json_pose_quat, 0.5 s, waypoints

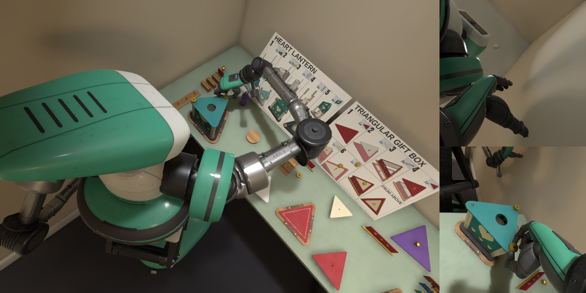R 483 -174 131, 0 1 -100, -15 99 1, 7, tips 18 31 107, 18 63 109, 7 44 71, -10 40 65, -21 40 58. L 223 305 240, 53 65 54, 3 62 -78, 96, tips 15 12 123, 21 -106 124, 4 -106 125, -13 -107 122, -28 -104 102. Base. Camera -99 -195 945, 40 0 -92, 22 -97 10
{"right": {"position": [0.483, -0.174, 0.131], "rotation": [0.002, -0.078, 0.997, 0.004], "gripper": 0.007, "thumb": [0.018, 0.031, 0.107], "index": [0.018, 0.063, 0.109], "middle": [0.007, 0.044, 0.071], "ring": [-0.010, 0.040, 0.065], "little": [-0.021, 0.040, 0.058]}, "left": {"position": [0.223, 0.305, 0.240], "rotation": [0.868, -0.413, 0.243, -0.133], "gripper": 0.096, "thumb": [0.015, 0.012, 0.123], "index": [0.021, -0.106, 0.124], "middle": [0.004, -0.106, 0.125], "ring": [-0.013, -0.107, 0.122], "little": [-0.028, -0.104, 0.102]}, "base": [0.000, 0.000, 0.000]}

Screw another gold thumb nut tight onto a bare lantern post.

{"right": {"position": [0.482, -0.174, 0.130], "rotation": [0.002, -0.077, 0.997, 0.003], "gripper": 0.012, "thumb": [0.010, 0.029, 0.106], "index": [0.027, 0.065, 0.108], "middle": [0.007, 0.044, 0.070]}, "left": {"position": [0.223, 0.304, 0.240]}}
